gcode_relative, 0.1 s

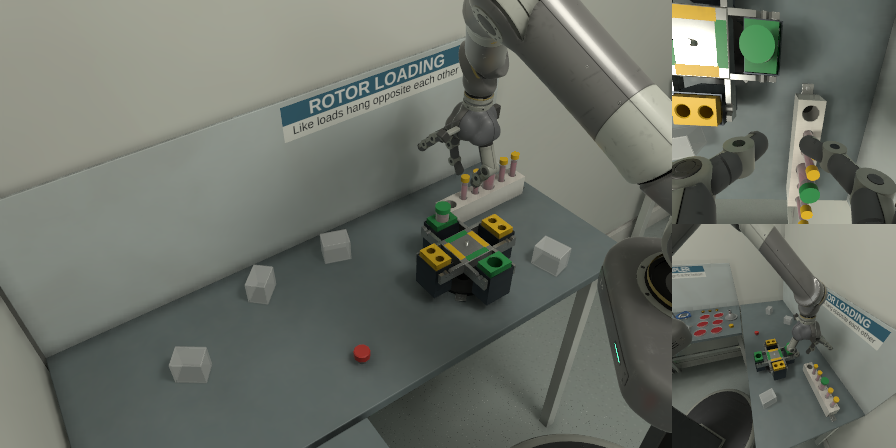R 352 -484 186, 3 -3 -100, 67 -74 4, 31, tips 0 -28 176, 30 124 157, 0 26 178, -30 124 157. Base. Camera 412 621 980, 17 -74 -65, -98 -17 -6

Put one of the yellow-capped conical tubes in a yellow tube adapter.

G91 G1 X-12.8 Y-22.3 Z0.4 A0.0 B0.3 C0.0 S29.2
